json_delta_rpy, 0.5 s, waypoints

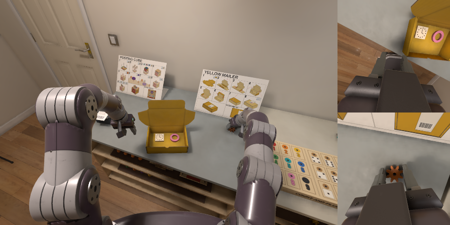R 659 -424 22, 40 1 -92, 1 -100 -1, 46. L 506 193 173, 17 -10 -98, -1 -99 10, 40. Base. Camera 26 -2 773, 72 -1 -69, -1 -100 0

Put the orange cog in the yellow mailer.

{"right": {"position": {"x": -35.1, "y": 71.2, "z": 60.5}, "rotation": {"roll": -0.1, "pitch": -0.2, "yaw": 0.0}, "grip": 0.44}, "left": {"position": {"x": -0.1, "y": 0.5, "z": 0.0}, "rotation": {"roll": -0.1, "pitch": 0.0, "yaw": 0.0}}, "base": {"forward": 0.1, "left": -0.1, "turn_left": 0.0}}
